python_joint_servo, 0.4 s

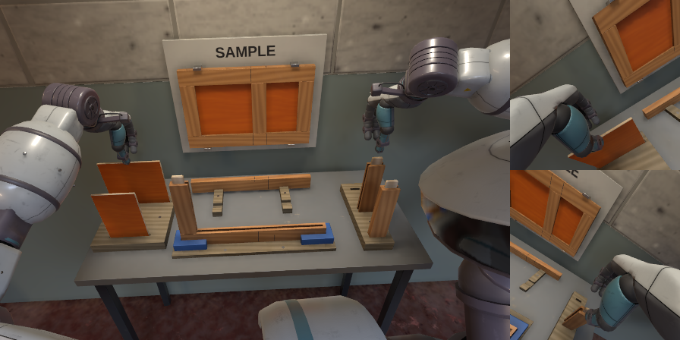R joints 144 48 -88 122 -109 88 -103, 692 -112 278, 1 0 -100, 100 -4 1, 38, tips 21 28 153, 30 87 154, 6 87 155. L joints 95 72 -38 93 73 -71 12, 801 552 220, 9 -1 -100, -99 5 -9, 25, tips 21 -35 153, 30 -81 155, 6 -81 154. Torso joints 270. Base. Camera 16 248 705, 81 -6 -59, -9 -100 -3
right.servo_j([2.513, 0.837, -1.540, 2.134, -1.896, 1.528, -1.802])
right.gripper.move(0.038)
right.move_thumb(0.021, 0.028, 0.153)
right.move_index(0.030, 0.087, 0.154)
right.move_middle(0.006, 0.087, 0.155)
left.servo_j([1.658, 1.250, -0.664, 1.628, 1.268, -1.233, 0.216])
left.gripper.move(0.025)
left.move_thumb(0.021, -0.035, 0.153)
left.move_index(0.030, -0.081, 0.155)
left.move_middle(0.006, -0.081, 0.154)
torso.move(0.270)
base.move(0.000, 0.000, 0.000)

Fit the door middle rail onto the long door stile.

right.servo_j([2.448, 0.871, -1.570, 2.170, -1.976, 1.492, -1.784])
left.servo_j([1.659, 1.251, -0.664, 1.630, 1.267, -1.235, 0.217])
left.move_index(0.030, -0.080, 0.155)
